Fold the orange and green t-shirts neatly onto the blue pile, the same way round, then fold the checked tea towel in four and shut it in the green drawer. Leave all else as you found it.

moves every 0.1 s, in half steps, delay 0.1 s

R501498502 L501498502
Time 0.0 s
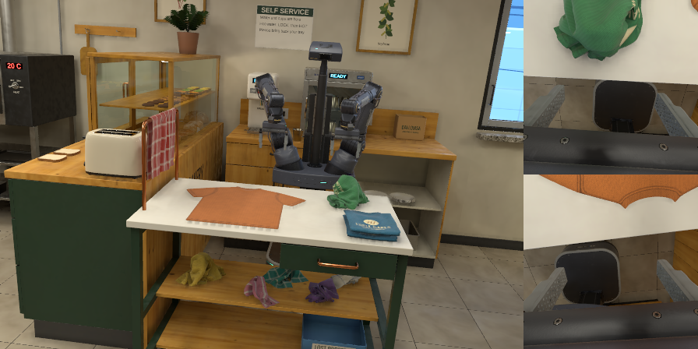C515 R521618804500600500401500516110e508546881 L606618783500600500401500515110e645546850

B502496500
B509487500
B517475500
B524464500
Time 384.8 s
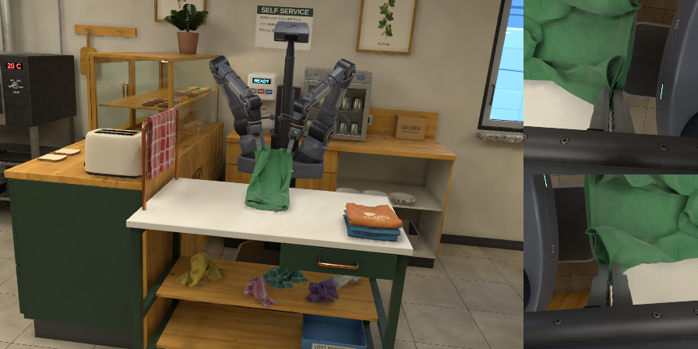C515 R505622807521598498491500400004e448526860 L540622804479598502509500600003e606521839

R502498501 L500498500
R498496485502500501500 L498496485502500501500
R497492468504502499500 L499492468504500499500
R497492460504500499500 L498492458504500499500
R498492458504500499500 L498492458504500499500
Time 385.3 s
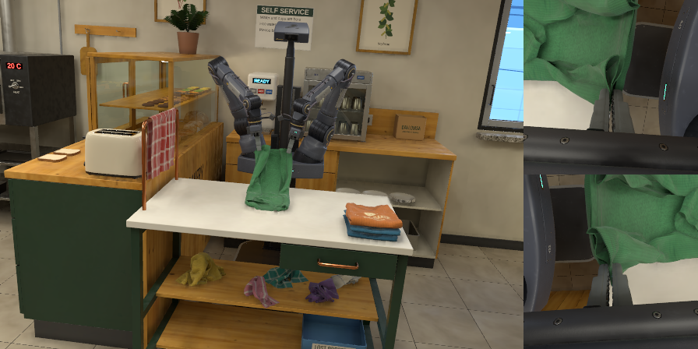C515 R504621802521598500490502400004e446529853 L540621799480598504509498600003e604521835

R497492460 L497492462504500499500
R497492462504500501500 L497492462504500499500
R498496462504500501500e486524454 L497496462504500501500
R498502462504500499500 L498502462506500502500
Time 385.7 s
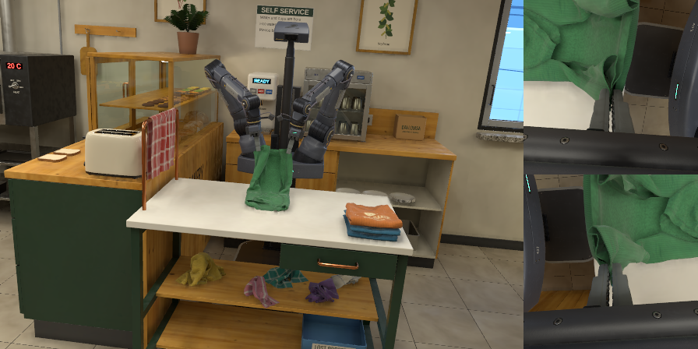C515 R504620794521598503491505401004e444532847 L539620791480598507510495599003e602522831

R497504462506500500500 L498504462506500500500
R497502462506500500500 L497504462504500499500
R498502464504500499500 L498504464504500499500
R498504464504500499500 L498502464506500500500
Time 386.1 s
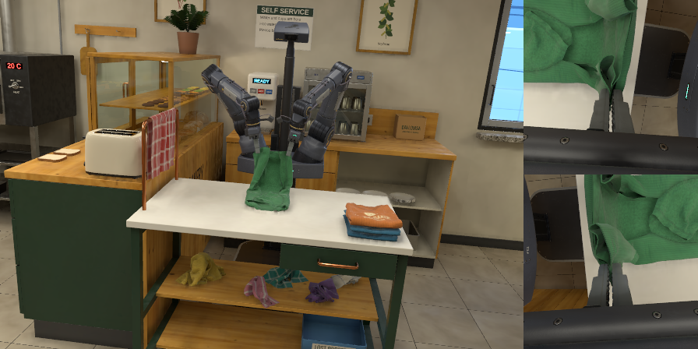C515 R503620785521597507491509401004e442537837 L538621782480597511510491599003e598524823

R498504462504500499500 L498502462506500500500
R498504462506500500500 L497504462504500499500
R497510466506500500500 L497510466506500500500
R497516466506500500500 L499518468506500500500
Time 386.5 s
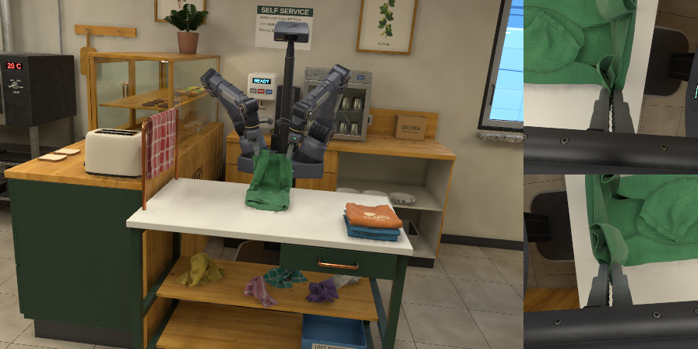C515 R502622775522597512491514401004e442544826 L537622772481597516510486599003e594528814

R497520468506500500500 L497520468506500500500
R499520468506500500500 L497520468506500500500
R499520468506500500500 L497520468506498500500
R499520468506500500500 L499520468506498500500
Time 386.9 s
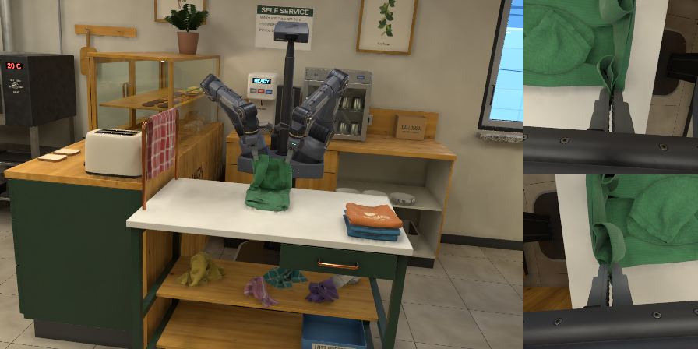C515 R501626769523596516491519402004e443548820 L537626765481596520510482598003e592532808

R499518468506500500500 L499518468506500500500
R497520468506500500500 L499520468506500500500
R499524468506500500500 L497524468506500500500
R498528470506500500500 L498528470506500500500
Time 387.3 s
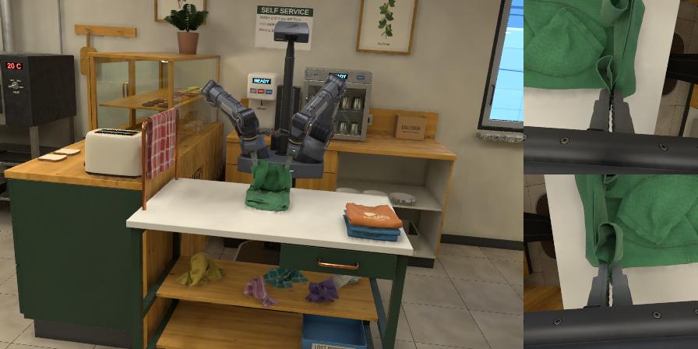C515 R501630761523595521491524403004e445555812 L536631758481595525509477597003e589538800

R498530472506500500500 L498530472506500500500
R498530470506500500500 L498530470507500498500
R498530470506500500500 L498530470507500498500
R498530472506502500500 L498530470506500500500
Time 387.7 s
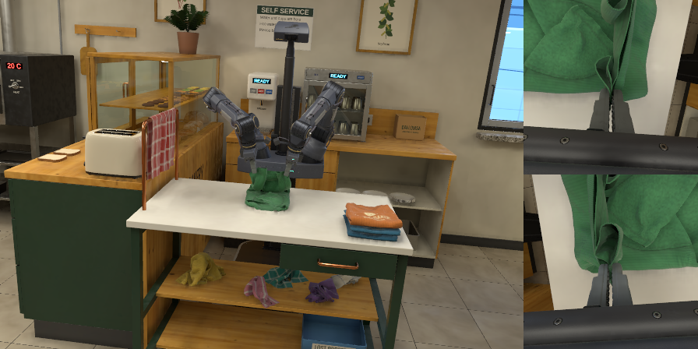C515 R500637754523594526491529405003e449562805 L535637751482594530509471595003e585546792

R500528471506500500500 L500530473506500500500
R498528470506500500500 L500530473506500500500
R499528475504500499500 L499528475506500500500
R500528479504500499500 L498526479506500500500
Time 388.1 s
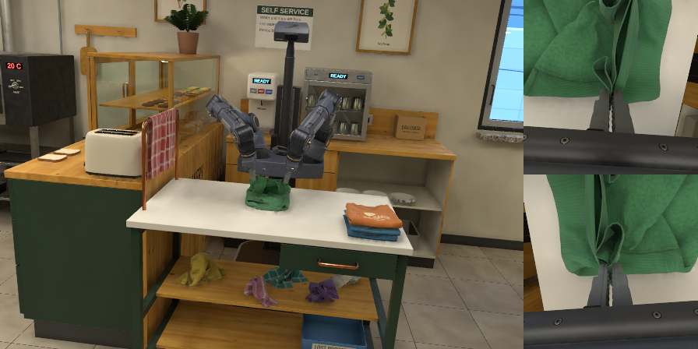C515 R499644748524592531491534406003e453571799 L535644744483592535509467594003e582556785

R499526483504500501500 L497524480
R497526480504500501500 L499526481504500501500
R499524481504500499500 L499526481504500499500
R500526479504500499500 L500526479504500499500
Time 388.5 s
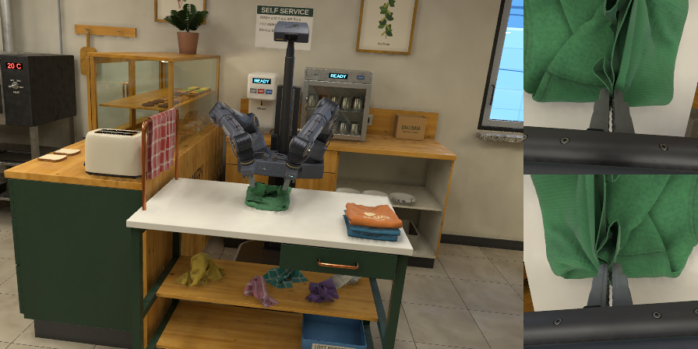C515 R499650743524591534491537408003e458578794 L534650739483591538509463592003e579565781

R497526480504500499500 L499526481504500499500
R499524483 L499524483
R500514492502500501500 L499514489502500501500
R500504500
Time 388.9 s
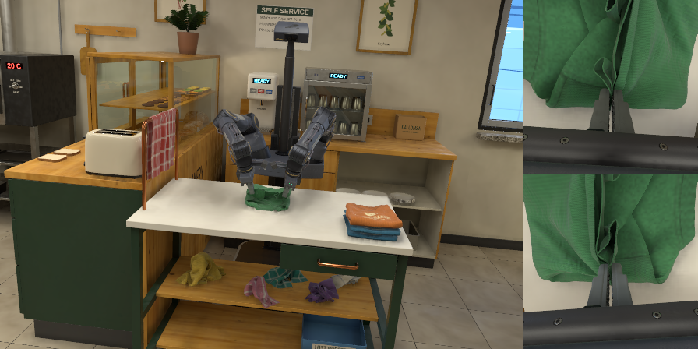C515 R499656738525590537492540409003e463586790 L534656735483590541509460591003e576574777

hold
hold
hold
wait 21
R499500489496500501500 L498502491496500499500
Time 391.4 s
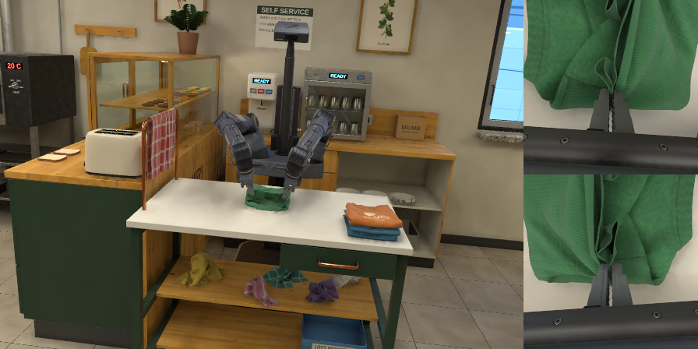C515 R498656738524589538491541409003e464587790 L534657734483589541509460591003e575576777

R498504477492500500500 L498504479494500500500
R498506472491500502500 L500506473491500502500
R498506477491500502500 L501508475491500502500
R500512485489500501500 L499512483489500501500
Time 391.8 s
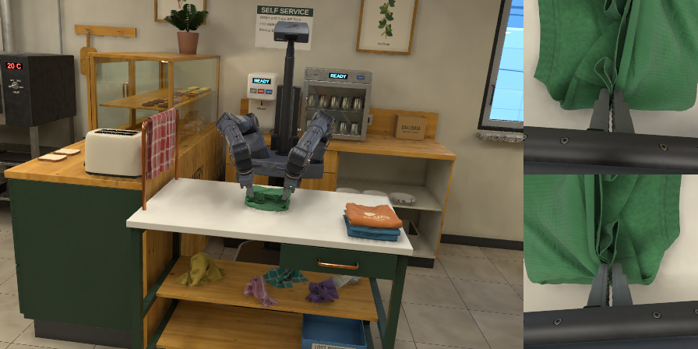C515 R498657733524591534491537407003e467589789 L533658730483591538509463593003e574578776

R500516494490500499500 L498516493490500499500
R500510500 L500510500
L501502502
hold
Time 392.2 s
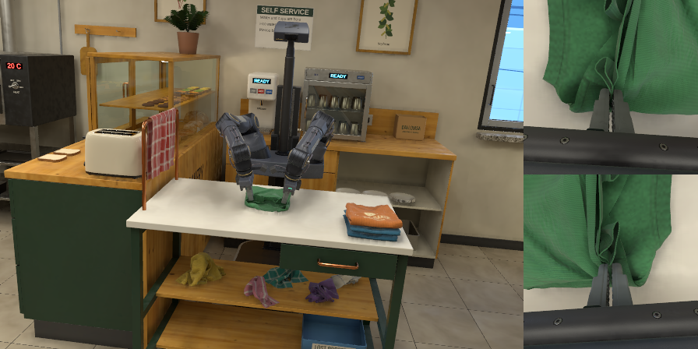C515 R498660731524593528491531405003e466589789 L533661727483593532509469595003e574578776

hold
hold
hold
hold
R499498502
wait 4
R501500502498500501510 L499500502498500501510
R499500502498500501514 L499500502498500501514
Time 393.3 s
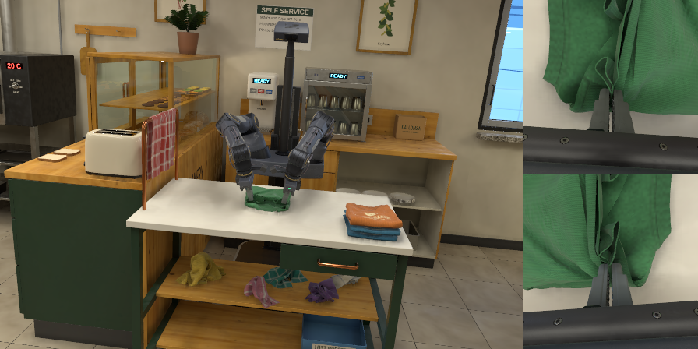C515 R498660731524593528491531405003e466589789 L533661727483593532509469595003e574578776

R499500502498500501500 L501500502498500501500
R499500502496500501522 L501502502496500501523
R501500504 L501502502
R499500502496500499500e491506502 L500500500496500499500
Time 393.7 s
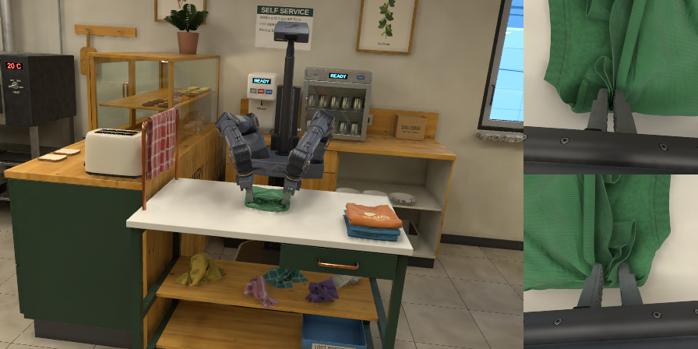C515 R498661731523594526491529405025e465588790 L533661727482594530509471595014e575577776

R498502491492500500500 L500500492492500500500
R497500480487500502500 L499498481487500502500
R499498475483500501500 L498498477483500501500
R501498475483500501500 L498500477483500501500
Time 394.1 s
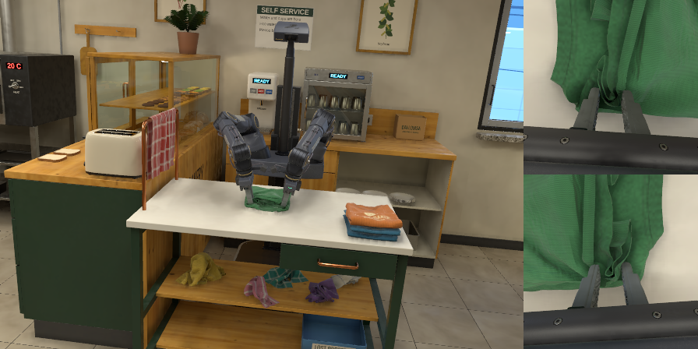C515 R497661728523595520491523403025e463587790 L533661725481595524510477597026e575575777

R498500477483500501500 L496500476485500502500
R498500477483500501500 L499500475485498502500
R496500476483500501500 L498500477483500501500
R498494477485500502507 L498494479483500501507
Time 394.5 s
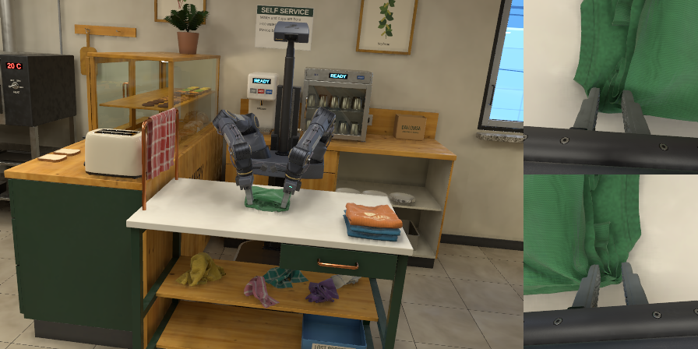C515 R497662722521597507491509401025e461585791 L532662718480597511509490599026e576573777

R500470485489500501500 L498470485487500501500
R502444494494500500514 L500444494494500500514
R501430498494500500500 L501432498496500501500
R500436500 L502436499496500501500
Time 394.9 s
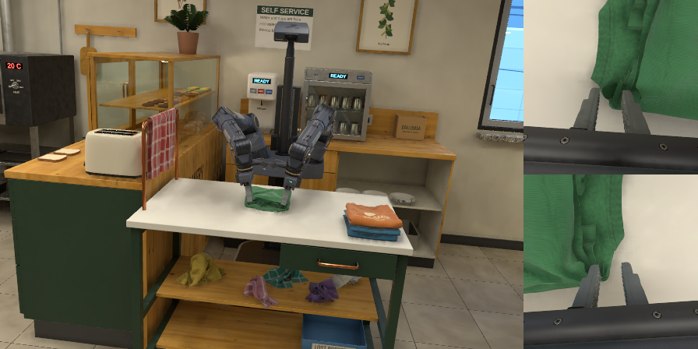C515 R497655719521598500491502400025e461581792 L532656715479598504510498600032e576569779

R500460500498500499500 L500458500
hold
R499498502
hold
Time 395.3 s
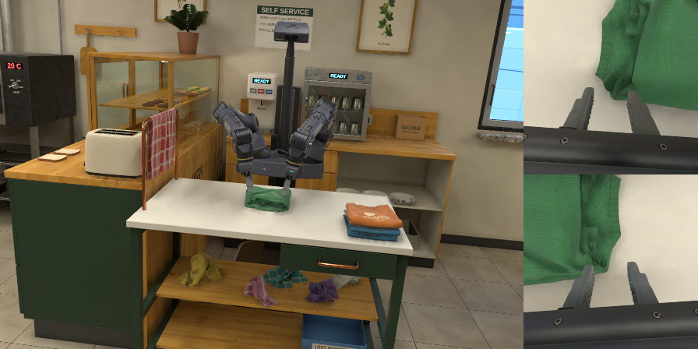C515 R497647718521598498491500400039e461576793 L532647715479598502510500600040e577564781

hold
hold
R504510509504500499506 L502510509504500499506
R505522518511500499512 L502522515509500498513
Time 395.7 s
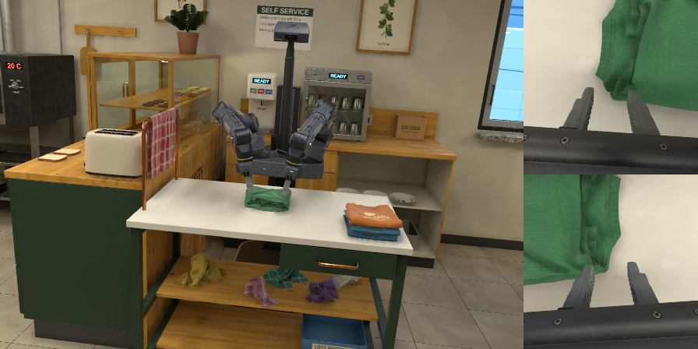C515 R497647718521598499491500400039e461576793 L532647715479598502510500600040e577564781

R506528523513500499500 L501528517513500499500
R506528523511500499512 L499526516513500499511
R506526523511500499500 L499526518513500499500
R506526523513500499500 L501526517511500499500
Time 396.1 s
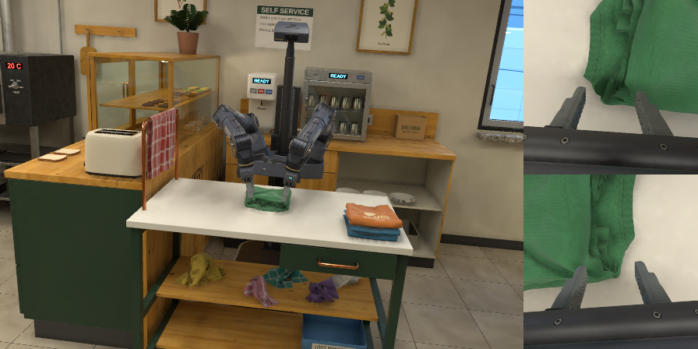C515 R498653723522597507491509401057e462580792 L532654718480597511510490599060e576569779

R504526514 L503528511
R502528507 L501528504
R499528504 L499528502
R499526502 L501526502
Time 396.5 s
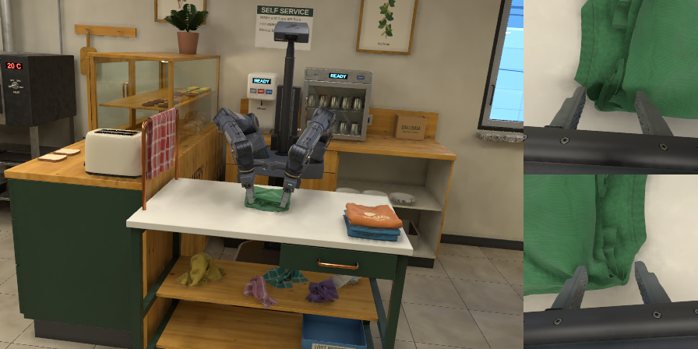C515 R499660725522597512491514401057e462583791 L532660720481597515510486599060e575573777

R500526500e502526494 L501526502
R501524502e502524494 L501524502
R499514502e503514497 L499514502
Re505506497
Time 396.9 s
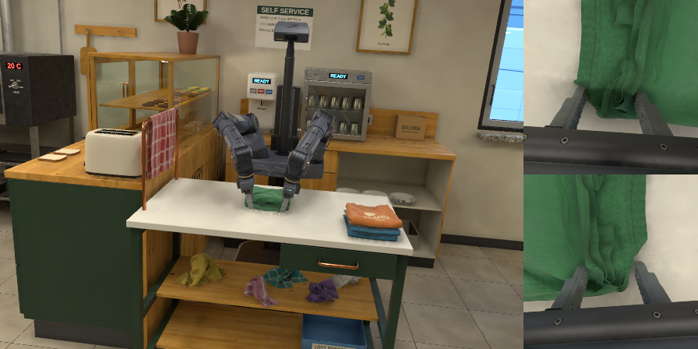C515 R499665725522597512491514401057e462587790 L532665720480597515510487599059e575577776

hold
hold
R501500502500500500495 L501504504502500501495
R501502504502500501500 L500504506504500499500
R502502507504500501490 L502506509506500500490
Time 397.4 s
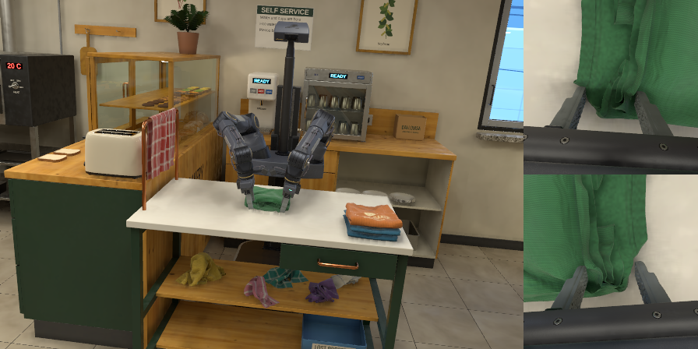C515 R499665725522597512491514401057e462588790 L532665720480597515510487599059e575577776

R502502509504500499500 L501506511506500500500
R501502511504500499493 L502506515506500500492
R501502511506500500500 L501506517509500498500
R501502511506500500495 L502504515509500498494
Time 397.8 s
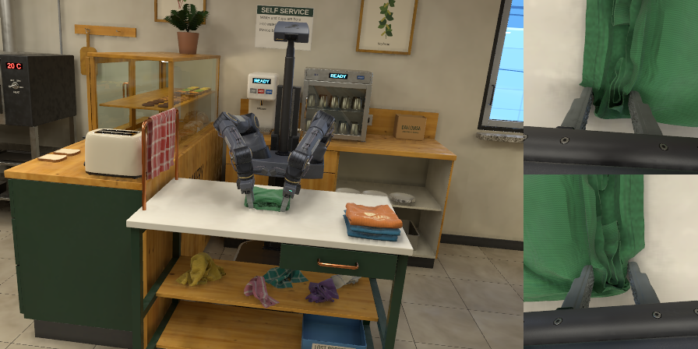C515 R499665726522596515491517402040e463588790 L532665720480596518509484598043e574578776

R503502511506500500500 L502506515509500498500
R501502511506500500494 L502504515508500500494
R503502511506500500500 L501506517508500500500
R502502509504500499494 L502506515509500498495
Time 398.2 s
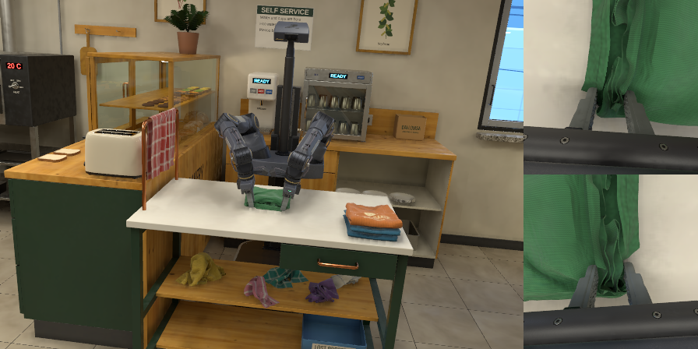C515 R499665727523596519491522403030e465590789 L532665722481596522509480598032e574579776

R502502509504500499500 L502506515509500498500
R502502509506500500495 L502506515509500498493
R503502511506500500500 L501506517509500498500
R502502509504500499493 L502504513508500500494
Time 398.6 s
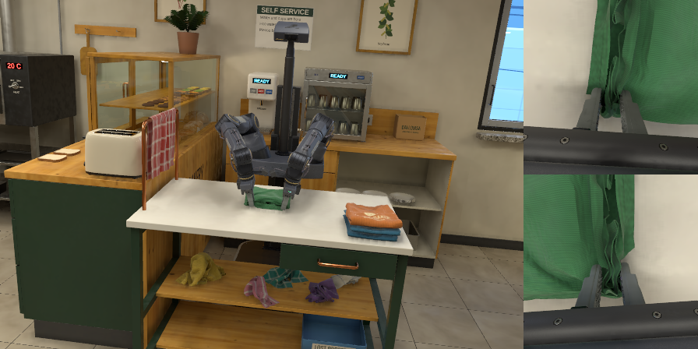C515 R499665728523595523491525404021e466591789 L533665723482595525509476597022e574581775

R502502509504498499500 L502506515508500500500
R502504509504498499494 L503506511506500500493
R501504511 L503506511
R501504511502500501494 L504506509501500498494
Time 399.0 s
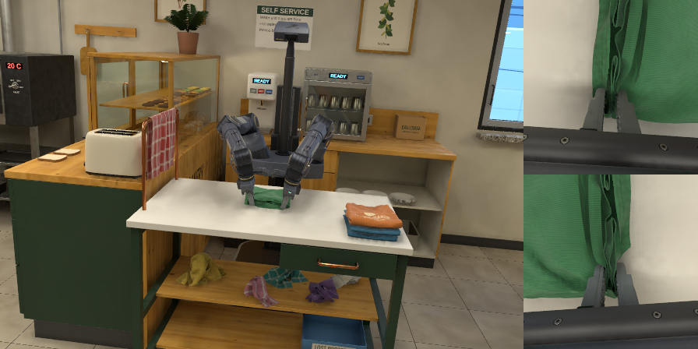C515 R499665729523594526491528405012e467592788 L533665725481594530509471595013e573582775

R501504511 L503506511
R502506509 L503506511500500500495
R502506509 L503506511500500500495
R501506511 L504506509501500498495
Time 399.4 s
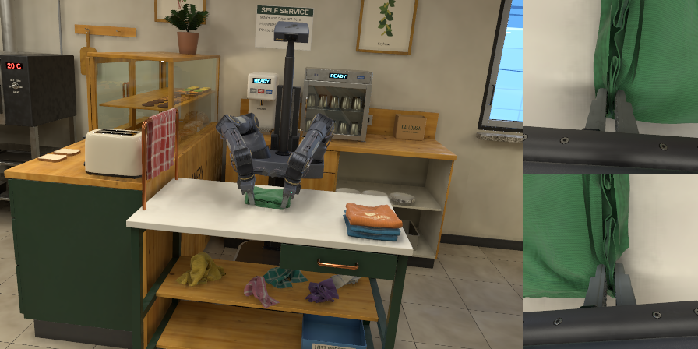C515 R499665731523594526491529405009e466591789 L533665726481594530509471595009e574581775

hold
hold
L503506505
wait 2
L503506505
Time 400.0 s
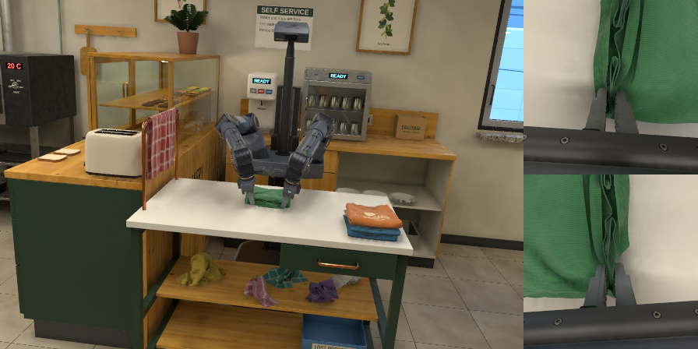C515 R500665731524594527491529405009e465590789 L533665727482594530509471595009e574580775

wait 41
R501492504496500501500 L503492505496502499500
R501478504491500502500 L503478505492502500500
R499468504489500501500 L503468505489500501500e504456514
R499464502487500501500 L501464502489500501500
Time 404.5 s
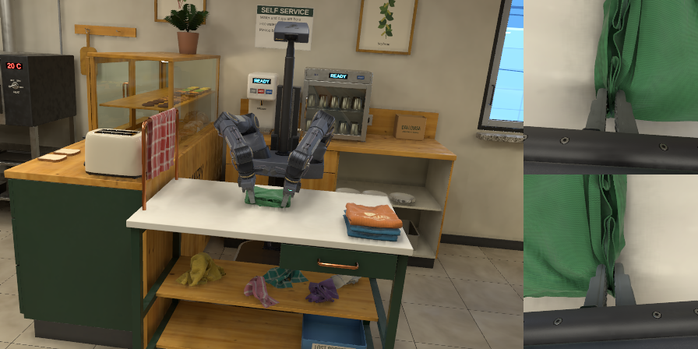C515 R500662732523595523491525404008e462585791 L533662727482595527509475596009e576573777

R499464502489500501500 L499462502489500501500
R499462502489500501500 L500462500487500501500
R500458500485500502500 L500458500485500502500
R499454496481500501500e475464522 L499454498481500501500
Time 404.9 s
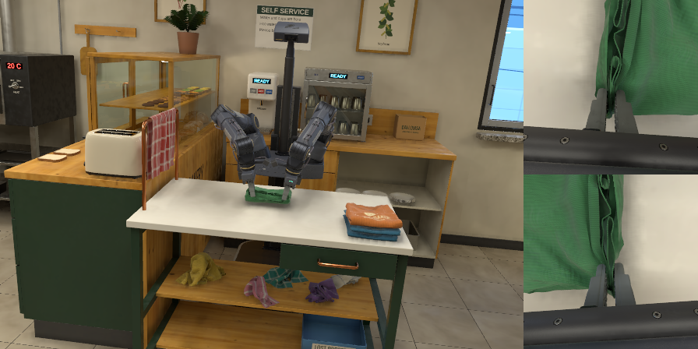C515 R500655732522596516491518402008e459579793 L533655727481596520510482598009e577566780

R499452496479500500500 L499452496479500502500
R499454496479500500500 L500454494479500502500
R501454496479500502500 L502454494479498502500
R500452494480500503500 L499454496479498500500
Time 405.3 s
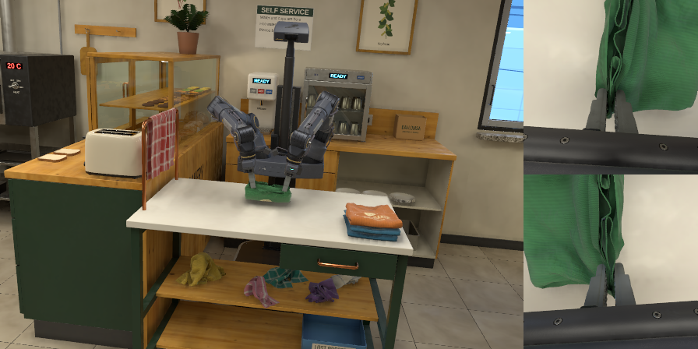C515 R500644730521598499491501400008e453567800 L533644726479598503510499600009e580553787

R500452494479500502500 L499452496479500500500
R500452494479500500500 L500454494479500502500
R498452493481500501500 L500452492479500502500
R498454491480500503500 L501454490481500501500
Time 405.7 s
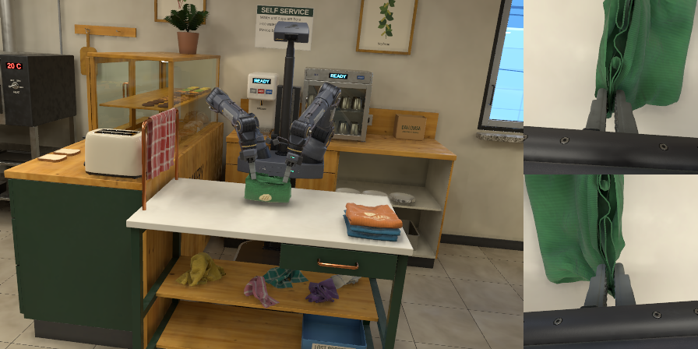C515 R499635729520597486491487401008e451561805 L533635724478597490509512599009e582546793

R499454487480500503500 L499454489481500501500
R499454487481500501500 L498454487480500503500
R497452489481500501500 L499452487480500503500
R497454489481500501500 L499452489481500501500
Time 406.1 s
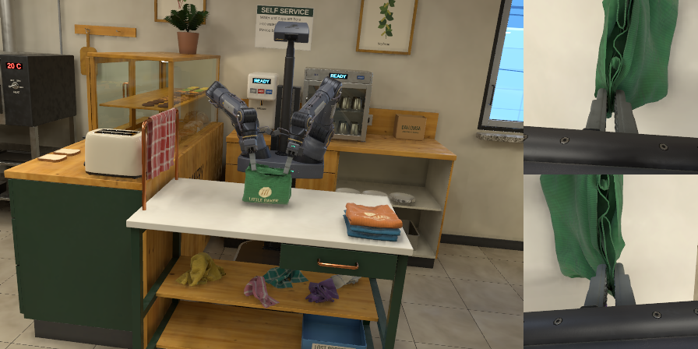C515 R499625726518594472491473404008e451554810 L532626722477594476509526596009e583540798

R499454489481500501500 L499454489481500501500
R499452489481500501500e496484515 L499454487481500501500
R499452489480500503500e496486515 L499452487480500503500
R499456489483500501500 L499456489481500501500
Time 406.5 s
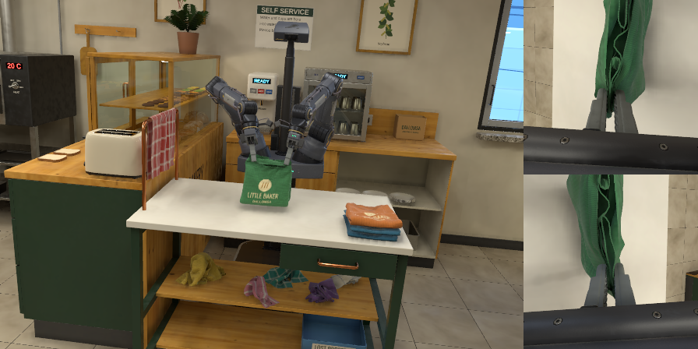C515 R498614723517589458492459409008e449548815 L532614718476589462509541591008e585534805

R500472494489500501500 L499474496487500501500
L498488499
hold
L502500501
